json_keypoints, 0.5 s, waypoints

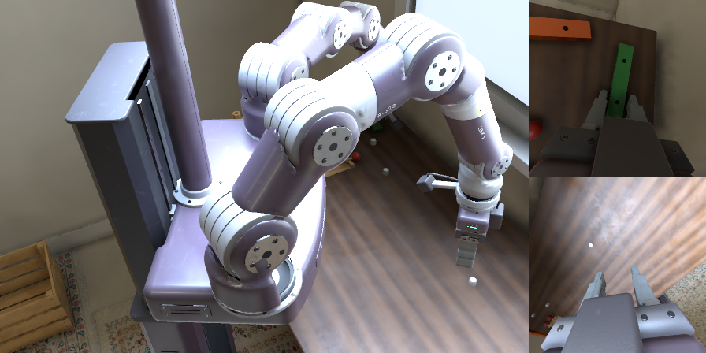R 409 36 924, 0 0 -100, -26 -97 0, 48. L 274 696 743, -4 50 -87, 92 35 16, 38. Base. Camera 188 -693 1743, -14 75 -65, 99 10 -10
{"right": {"points": [408.3, 35.6, 1043.6, 417.4, 68.9, 923.8, 400.0, 3.3, 923.5]}, "left": {"points": [278.8, 636.9, 847.2, 300.7, 706.5, 747.7, 247.2, 686.3, 738.6]}, "base": [0.0, 0.0, 0.000]}

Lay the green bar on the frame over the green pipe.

{"right": {"points": [408.5, 35.7, 1043.5, 417.6, 69.0, 923.6, 400.2, 3.4, 923.3]}, "left": {"points": [278.9, 636.5, 846.6, 283.8, 699.4, 744.0, 265.3, 692.6, 740.9]}, "base": [-0.1, -0.1, 0.000]}
